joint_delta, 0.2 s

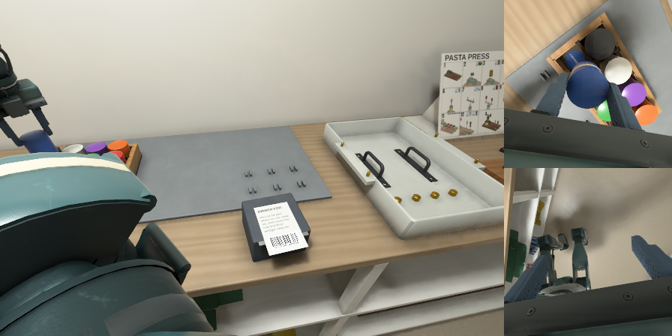R joints -17 141 43 87 -41 103 -149, 391 -279 400, 0 0 -100, 0 -100 0, 110. L joints 95 122 -74 71 -106 99 -137, 58 781 167, -1 19 -98, 99 13 1, 51. Torso joints 315. Base. Head 45 39. Camera 90 60 454, 55 55 -63, 70 -71 0

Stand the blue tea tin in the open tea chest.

R500499500501500499500500 L493514502476498493501489 B500500500
